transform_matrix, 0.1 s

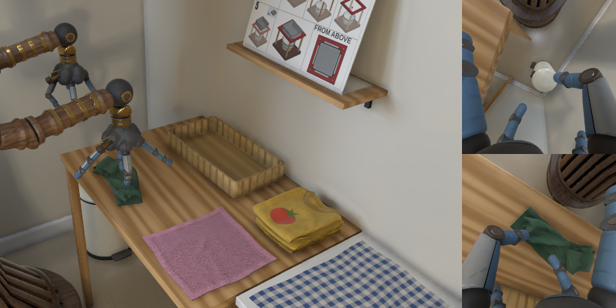R 473 -120 74, 0 -1 -100, 17 99 -1, 65, tips 0 -42 179, 146 0 158, 0 43 178, -146 0 157. L 440 366 103, -1 0 -100, -99 16 1, 87, tips 0 53 179, 146 0 157, 0 -54 179, -146 0 158. Base. Camera 44 -1465 998, 45 73 -52, 87 -50 5
right matrix: -0.986 0.167 0.002 0.473 0.167 0.986 -0.007 -0.120 -0.003 -0.006 -1.000 0.074; gripper: 0.065; thumb: 0.000 -0.042 0.179; index: 0.146 0.000 0.158; middle: 0.000 0.043 0.178; ring: -0.146 0.000 0.157
left matrix: -0.158 -0.987 -0.013 0.440 -0.988 0.157 0.003 0.366 -0.001 0.013 -1.000 0.103; gripper: 0.087; thumb: 0.000 0.053 0.179; index: 0.146 0.000 0.157; middle: 0.000 -0.054 0.179; ring: -0.146 0.000 0.158
base: 0.000 0.000 0.000

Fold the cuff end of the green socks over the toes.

right matrix: -0.986 0.166 0.002 0.472 0.166 0.986 -0.004 -0.117 -0.002 -0.003 -1.000 0.074; gripper: 0.066; thumb: 0.000 -0.043 0.179; index: 0.146 0.000 0.157; ring: -0.145 0.000 0.158
left matrix: -0.132 -0.991 0.002 0.438 -0.991 0.132 -0.004 0.379 0.004 -0.003 -1.000 0.104; middle: 0.000 -0.054 0.178
